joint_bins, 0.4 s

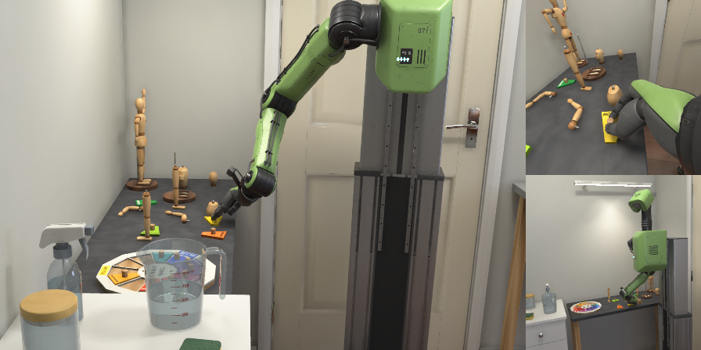R joints -38 36 91 -94 -158, 43 -532 24, 7 -67 -74, -100 -8 -3, 2, tips 15 33 124, 16 56 125, 6 43 72, -10 40 63. Torso joints 847. Base. Camera 1840 -110 651, -95 -15 -26, -16 99 2

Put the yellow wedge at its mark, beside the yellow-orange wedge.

114 143 158 113 177 0 128 128 128 128 128 128 128 128 125 128 128 125 128 128 128 128
